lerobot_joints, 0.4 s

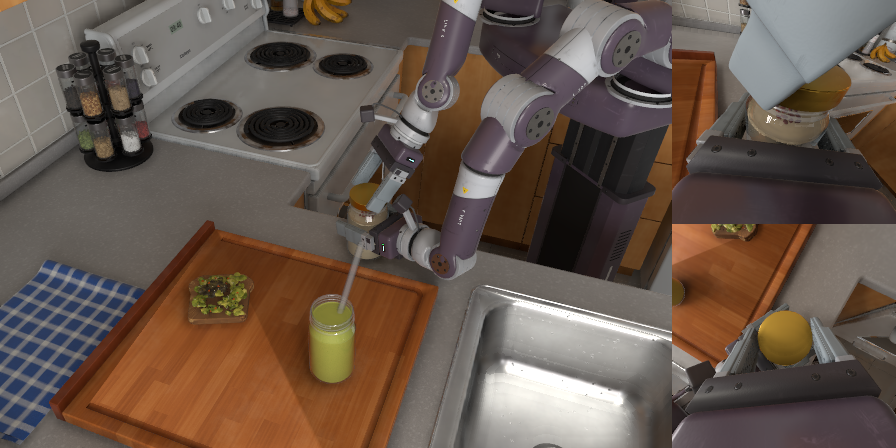R joints -36 41 35 81 -94 22 -48, 512 36 142, 53 -6 -84, -12 -99 0, 72. L joints 5 85 25 60 -77 -78 -169, 517 16 69, 34 -93 -17, -94 -35 1, 84. Torso joints 925. Camera 932 818 791, -32 -70 -63, -91 41 0
{"right_j1.pos": -35.9, "right_j2.pos": 40.6, "right_j3.pos": 34.9, "right_j4.pos": 80.6, "right_j5.pos": -93.5, "right_j6.pos": 21.5, "right_j7.pos": -48.0, "right_grip.pos": 77, "left_j1.pos": 4.9, "left_j2.pos": 84.7, "left_j3.pos": 24.6, "left_j4.pos": 60.1, "left_j5.pos": -76.7, "left_j6.pos": -77.8, "left_j7.pos": -169.2, "left_grip.pos": 89, "t1.pos": 924.8}

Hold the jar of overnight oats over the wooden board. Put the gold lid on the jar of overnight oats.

{"right_j1.pos": -35.9, "right_j2.pos": 40.5, "right_j3.pos": 34.9, "right_j4.pos": 80.7, "right_j5.pos": -93.5, "right_j6.pos": 21.5, "right_j7.pos": -48.1, "right_grip.pos": 90, "left_j1.pos": 4.9, "left_j2.pos": 84.6, "left_j3.pos": 24.7, "left_j4.pos": 60.1, "left_j5.pos": -76.7, "left_j6.pos": -77.7, "left_j7.pos": -169.5, "left_grip.pos": 78, "t1.pos": 924.8}
